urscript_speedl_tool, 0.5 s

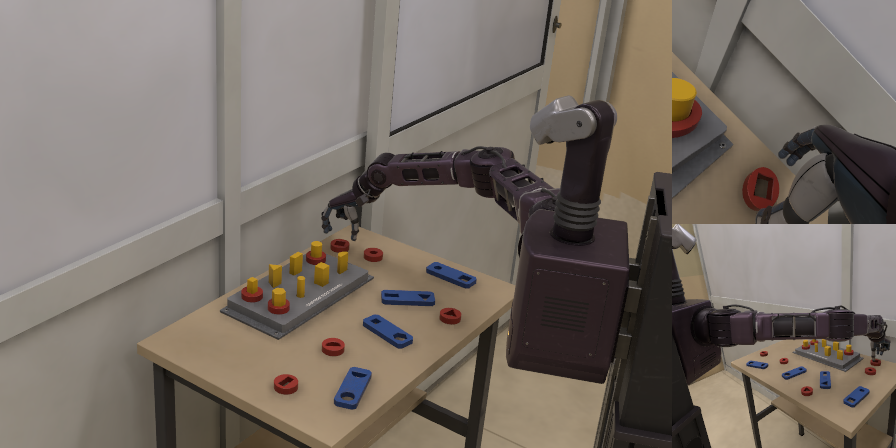R 59 1009 1995, 0 100 0, -84 0 55, 57, tips 12 5 105, 20 74 106, 5 74 105, -8 34 56, -18 33 50. Base. Camera 1051, 2 44 90, 100 -5 0

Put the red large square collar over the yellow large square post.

speedl(in_tool([0.003, -0.001, 0.048, 0.00, 0.00, -0.02]), a=5)
rq_move(109)
set_thumb([0.001, 0.012, 0.000])
set_index([0.000, -0.008, 0.000])
set_middle([0.000, -0.013, 0.000])
set_ring([0.000, 0.000, 0.000])
set_little([0.000, 0.000, 0.000])
set_base([0.000, 0.000, 0.000])
